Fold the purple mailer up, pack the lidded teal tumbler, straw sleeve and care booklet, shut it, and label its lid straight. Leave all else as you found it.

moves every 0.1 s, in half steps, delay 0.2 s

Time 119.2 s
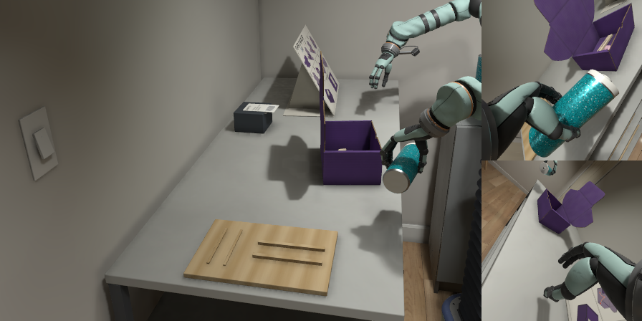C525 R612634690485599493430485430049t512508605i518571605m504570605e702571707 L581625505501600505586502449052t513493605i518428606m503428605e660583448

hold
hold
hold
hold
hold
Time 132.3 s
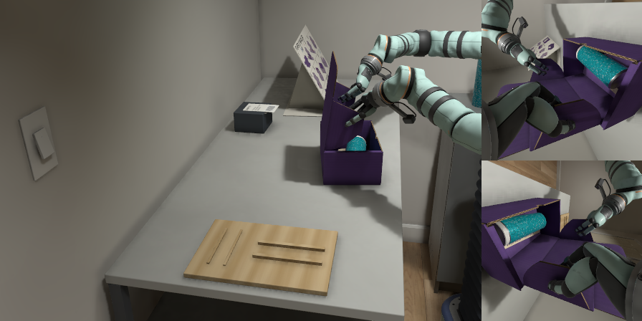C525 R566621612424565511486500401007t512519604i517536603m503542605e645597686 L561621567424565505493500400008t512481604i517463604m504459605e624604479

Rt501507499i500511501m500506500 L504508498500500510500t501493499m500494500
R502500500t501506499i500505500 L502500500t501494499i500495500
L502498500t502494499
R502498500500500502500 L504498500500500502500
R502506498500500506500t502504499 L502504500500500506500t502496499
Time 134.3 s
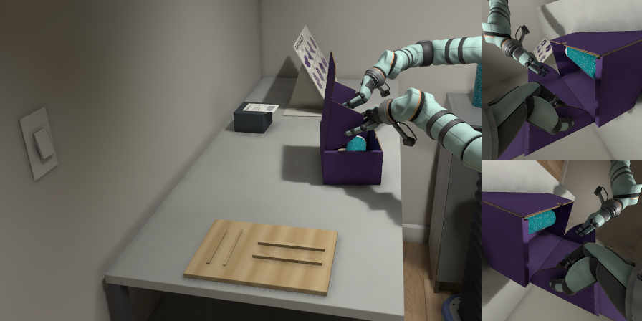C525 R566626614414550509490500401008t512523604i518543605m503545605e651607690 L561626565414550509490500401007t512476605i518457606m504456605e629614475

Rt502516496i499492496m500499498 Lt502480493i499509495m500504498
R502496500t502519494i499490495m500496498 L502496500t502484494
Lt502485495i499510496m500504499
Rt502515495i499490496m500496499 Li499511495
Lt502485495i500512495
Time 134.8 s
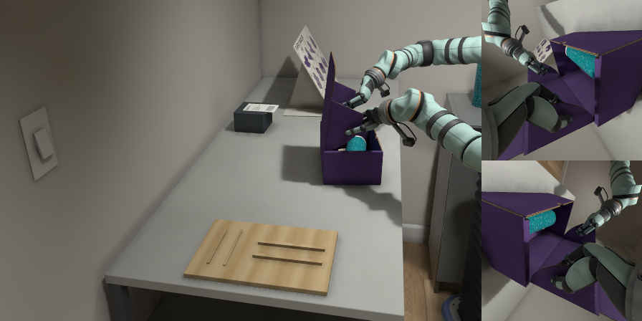C525 R566626614414550509490500401000t513529604i518539604m503542603e651607690 L561626565414550509490500401000t513470603i517459604m504458603e629614475

Rt502516495i498488495 Lt502484494m500504498
Rt502517494i501487494m501497499 Lt502483494
hold
hold
R502498498500500502500 L504498502
R504500496 L504500504500500502500
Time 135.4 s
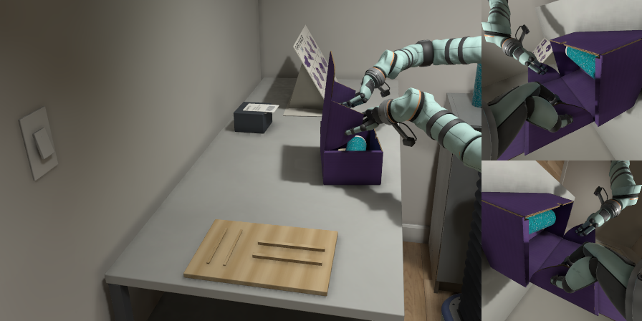C525 R566626614414550509490500401000t513528604i517539604m504540603e651607690 L561626565414550509490500401000t513471604i518460604m503460603e629614475

R508506494500500504500 L508506506500500506500
R510512492500500508500 L512510505500500508500
R512516493502500510500 L512516503500500508500
R514520497502500510500 L514520501500500510500
R514522499501500512500 L514522497501500512500
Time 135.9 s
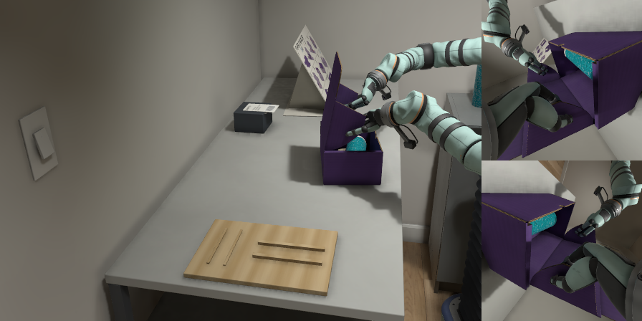C525 R567628613412547509490500401000t513528604i518539604m504539603e652611690 L562628566412547509490500401000t513471604i518460604m503460603e630617475

R514524501501500512500 L514524495503500514500
R512526503501498512500 L512526495503500512500
R510524502501498512500 L508524496500500510500
R508520504502500510500 L506520496500500510500
R506516504502500506500 L504518496500500508500
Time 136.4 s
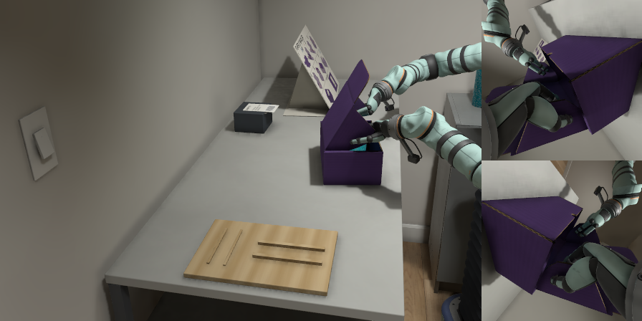C525 R570634613408537509490500401000t512528604i518539604m504539603e657621690 L565634565408537509490500401000t512471604i518460605m503460603e636627474

R504512502500500504500 L504512496500500504500
R502506500 L502508498500500502500
R502502500
R502500500500500500500
hold
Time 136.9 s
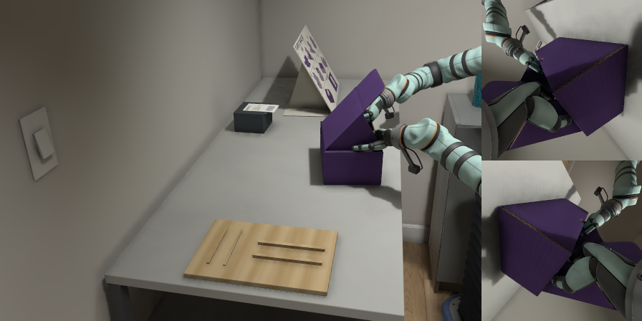C525 R571638614405531510490500401000t511529604i518539604m504540603e660627689 L566638564405531510490500401000t512471604i518460605m503460603e639632474

hold
L502498500500500500500
Rt505517494i498488494
Li498512494m501502499
hold
L502498500500500500500
hold
L502498500
hold
Lt502488496i497509496m500501500
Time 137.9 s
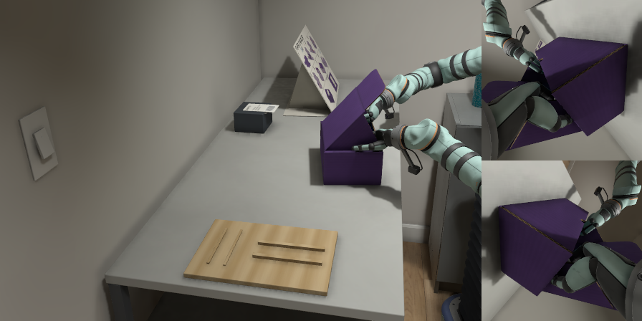C525 R571638614405531510490500401000t512528604i518538604m504540603e660627689 L566638564405530510490501401000t512471604i519460604m504460603e640632474

Lt501496499i499503499
Lt500501500i501499500m500499500
Rt506518493 Lt500502500m500499500
Lt500502500i501497500m500498500
Lt501502500i501497500m500497500
Lt501505499i501491500m500491500
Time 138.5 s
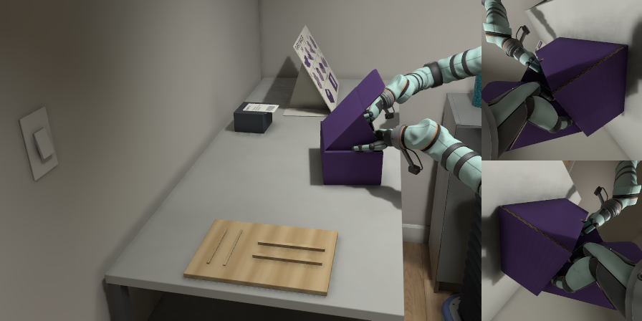C525 R571638614405531510490500401000t512528604i518538604m504540603e660627689 L566638564405530510490500401002t511473604i519459605m504459603e640632474

Lt501511500i500484501m500487501
Lt502518500i500481501m500484502
Lt501520500i499479501m500483502
Lt501518500i499480500m500482501
Lt500512500i499483500m500482501
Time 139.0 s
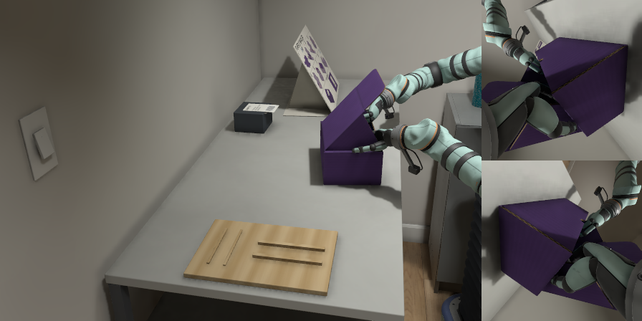C525 R571638614405531510490500401000t512529604i518539604m504540603e660627689 L566638564405530510490500401032t513487604i519441606m504444605e640632474

Lt500505500m500486500
Lt499500500
Lt500498500
L502496498
Rt507517494 L504494494
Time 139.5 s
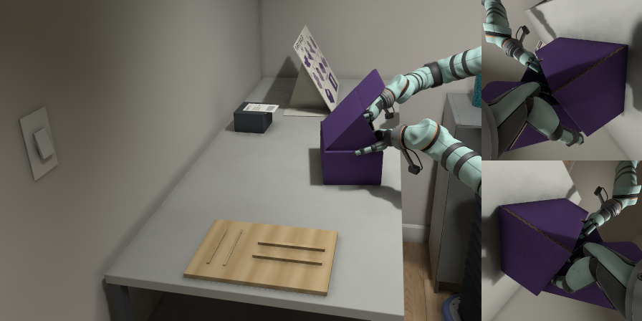C525 R571638614405531510490500401000t512529604i518539604m504540603e660627689 L566638564405530510490500401067t513501604i518421606m503422606e640632474

L516490493500500498500
L530486493500500496500
L546484492500502494500
L558484489498502492500i499500500
L559484483497502488500
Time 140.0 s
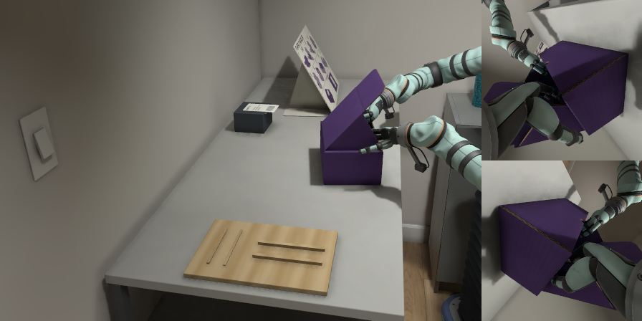C525 R571638614405531510490500401000t512528604i518539604m504540603e660627689 L571636563406533510490500401066t513500604i518421606m503422605e641631472

L551480469499502484500
L532472450499500478500
L513462433497498470500
L490448426498490464500
L475436431504482462500
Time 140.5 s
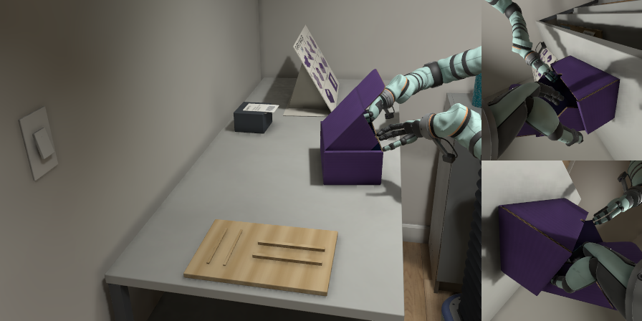C525 R571638614405531510490500401000t512528604i518538604m504540603e660627689 L583631554412547510489500401066t513500604i517421606m503422605e645621461

L472430455512474463500
L475428481520466465500
L480430503528460469500
L483430517533458472500
Rt508518493 L483430521535456472500
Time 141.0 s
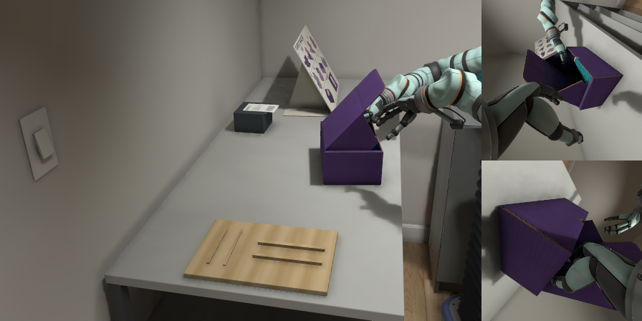C525 R571638614405531510490500401000t512528604i518538604m504540603e660627689 L578614541433574500514512402066t513500604i517421606m504422605e645597455

L483432521535456472500
L483436527533454472500
L484444539529452475500
L483460561525450475500
L482474583521448473500
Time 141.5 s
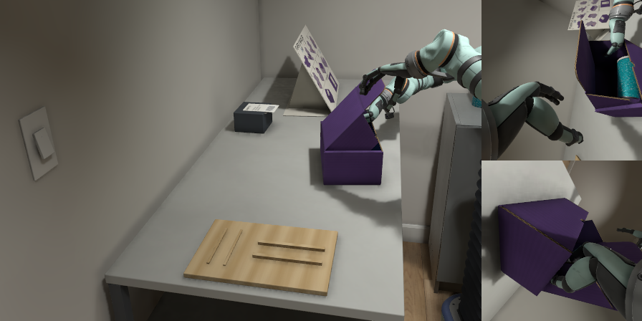C525 R571638614405531510490500401000t513528604i518539604m504540603e660627689 L573597548456590501558530425066t513500604i517421606m504422605e635589464

L481484595517448473500
L483488597513450477500
L490492591511460481500
L500498582507470486500
L508504572504484492500
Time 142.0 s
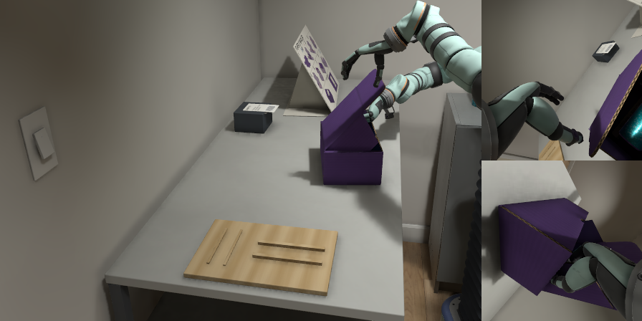C525 R571638614405531510490500401000t513529604i518539604m504540603e660627689 L568592571478598501592521466066t513500604i517421606m504422605e619578491

L513508565502496496500
L517508559502500496500
L517506553
L512504537
L507502522
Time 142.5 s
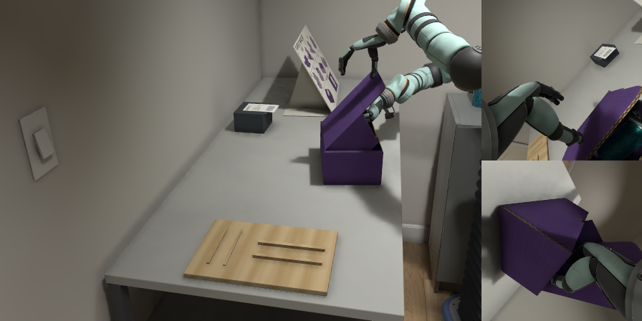C525 R571638614405531510490500401000t513529604i518539604m504540603e660627689 L571594590486599501596514477066t513500604i517421606m504422605e615573512

L504500508
L502498500
hold
L502498498500500498500
hold
L502496498
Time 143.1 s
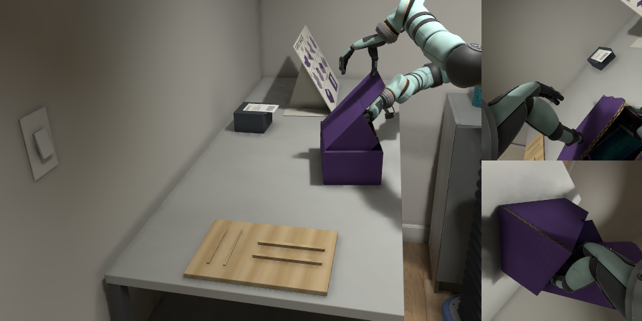C525 R571638614405531510490500401000t513529604i518539604m504540603e660627689 L572595595486599501596514476066t513500604i517421606m504422605e615572517

L504498498
L510504496
L516512495
L520520495
L524526495
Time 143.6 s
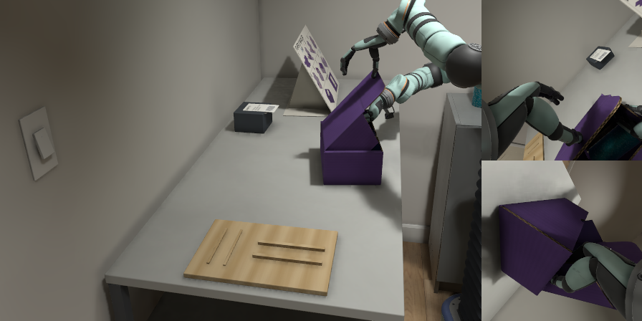C525 R571638614405531510490500401000t513529604i518539604m504540603e660627689 L574596595486599501596514476066t513500604i517421606m504422605e615572517

L522534495t500501500
L520540497t500502500
Rt510517493i497487493m500496498 L514544497
L506548498t500503500
L498548498
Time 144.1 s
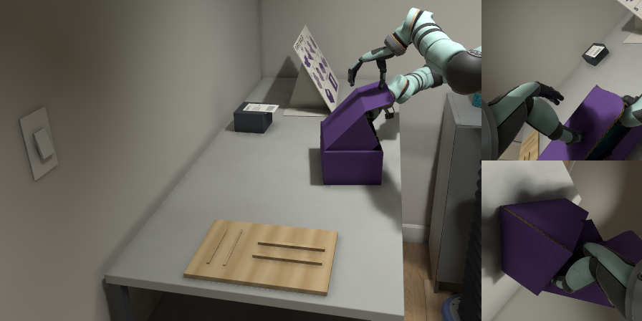C525 R571638614405531510490500401000t512529604i518539604m504540603e660627689 L579605595486599501596513476065t512499605i517421606m504422605e614575514

L490546499
L484542499
L480536499
L476530499
L476522501
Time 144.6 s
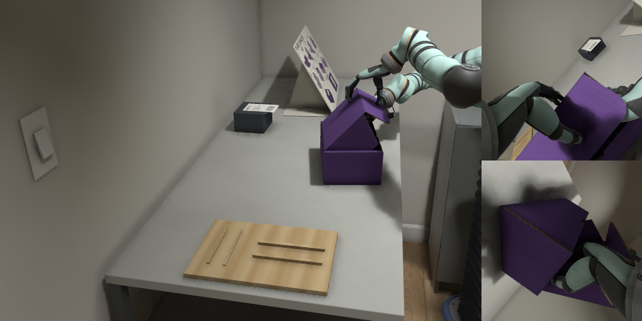C525 R571638614405531510490500401000t512529604i518539604m504540603e660627689 L576617595487599501596513476067t513501604i517421606m504422605e613583514

Lt500499500
hold
Lt500494501
L496504496t500493501
R500498498500500500500 Lt500492501
Lt500491501
Lt500490501
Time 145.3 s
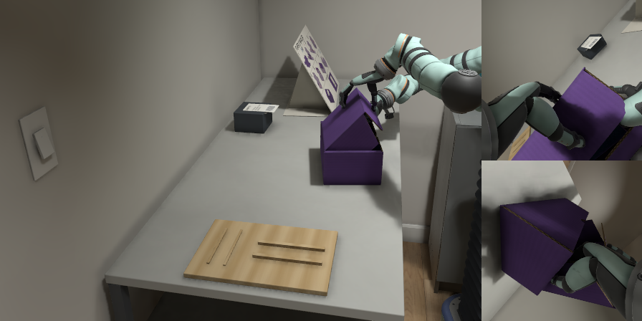C525 R571638614405530510490500401000t513529604i518539604m504540603e660627689 L573620595487599501596512476071t513505604i517421606m504422605e613586515

Lt500490501
R500498498500500500500 Lt500490501
Lt500489501
hold
L498504498t500490501
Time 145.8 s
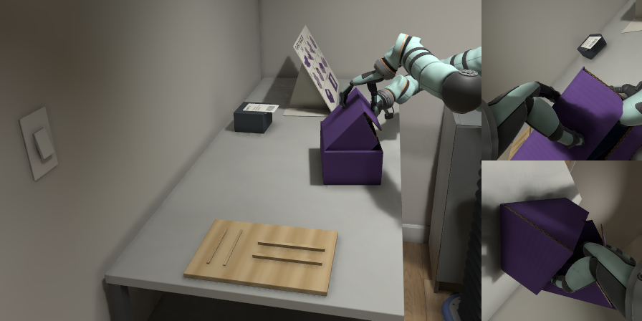C525 R571638614405529510490501401000t513529604i518539604m504540603e660627689 L573620595488599501596512476068t513502604i517421606m504422605e613586515

Rt508515495i498488494 Lt500490502
Rt503507498i499495497m500498499 Lt500489502
Rt500499500i501500500m500501500
Ri501501500 Lt501489501
Rt501498500i500502500m500502500
Rt502498500i500502500m500503500
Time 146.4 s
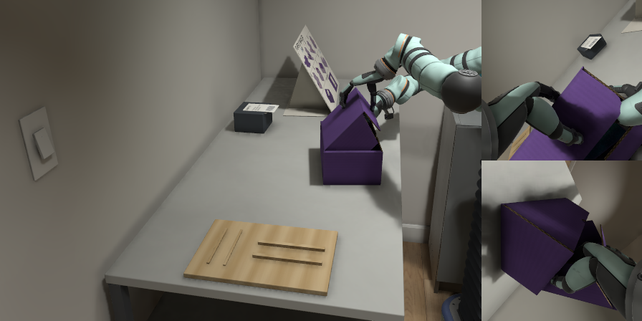C525 R571638614405529510490501401000t512528604i519540605m504540603e660627689 L573620595488599501596512476066t512500605i517421606m504422605e613586515

Rt502496500i500504500m500504500 Lt501494501m500501500
Rt502490500i500516501m500513501 Lt501494501i500503501m500502500
Rt502485500i500516500m500514501 Li500503500
Rt502485501i499515501m499514502
Rt501492500i499508500
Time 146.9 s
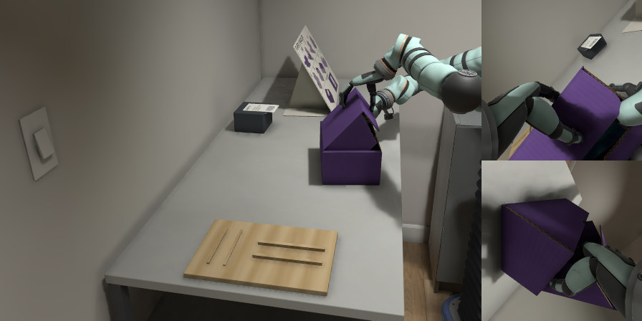C525 R571638614405529510490501401015t512522604i519549605m505549604e660627689 L573620595487599501596513476065t512500605i517422606m504423605e613586515

Rt500501500
Rt499506500 Lt501494500
Rt499506500m500501500
R506494500498500496500
R514490501498500494500
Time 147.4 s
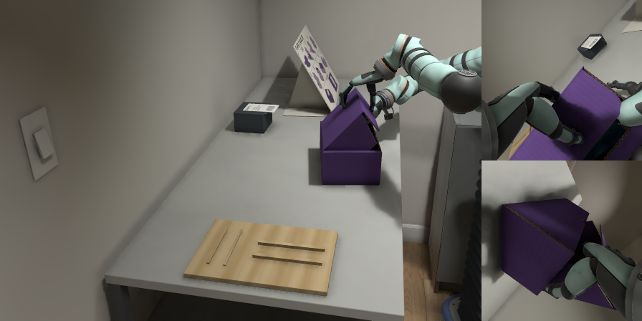C525 R571638614405529510490501401032t513515604i518560605m504560605e660628689 L573620595487599501596513476065t512500605i517423606m504423605e613586515

R522484501 Lt501493501
R538482498498498494500 Lt500494501i500500501
R552482493500498492500 Lt500496501i500499500
R556486497501496490500 L498506498t500498501m500499500
R556486503505494490500 L494508498500500500500
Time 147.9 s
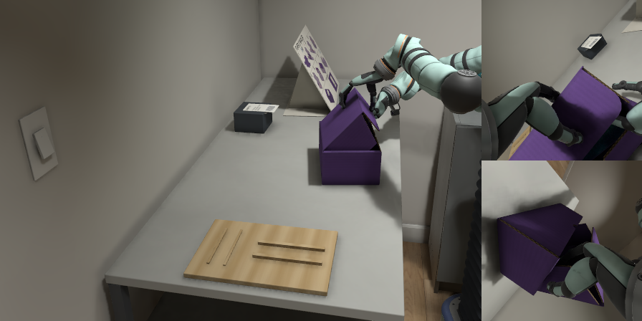C525 R577635614406532509490500400030t513517604i518560605m504560605e662626692 L573620595487599501596513476065t512500604i517421606m504423605e613586515

R551484517518490491500 L494512498t500494501i500502500m500501500
R542480536532484490500 L496516498500500502500t500493501i500503501
R526474549542480492500 L496520498500500506500
R509466558548480494500 L496526498502500508500
R497462560550480496500 L502530496503500514500i500502500
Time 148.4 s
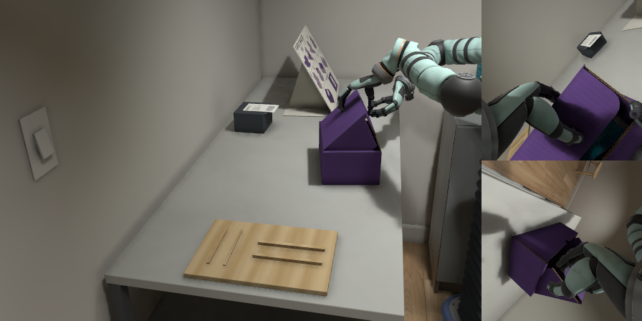C525 R591631620408539506501518402030t513517604i518560605m504560605e667610700 L572623595487599501596513476065t512500605i517422606m504424605e613588515

R491460559550480500500 L510528496501500522500t501494500
R490466547540482500500 L512526495501500526500
R494476530526488499500 L510524496503500526500
R497486514514494499500 L508520498503500522500
L506516498501500514500
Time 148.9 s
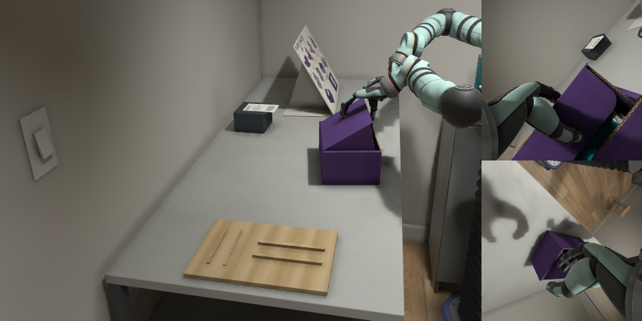C525 R590622635407537506518556419030t513517604i518560605m504561605e672584704 L573630595469595503592531477063t513499605i518422606m504424605e613594513

L504508498500500508500t500495500i500504500m500502500
L502502498t499496500
Lt499498500i500502500
Lt499499500m500501500
Li500501500
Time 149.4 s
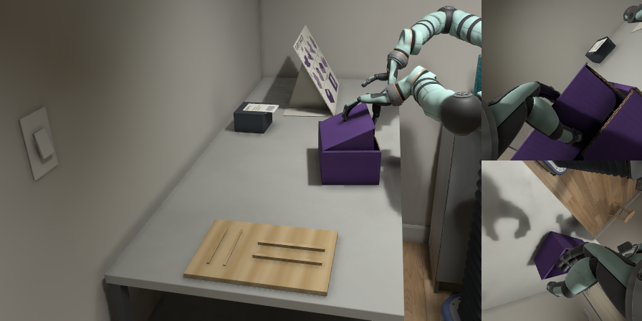C525 R589621636407537506519559422030t513517604i518560605m504561605e672582704 L574632595460592504589540477063t513498605i517422606m503423605e613598513

L500500498t500499500
Li500501500
R498498496
Lt499498500m500501500
Li501500500m500500499
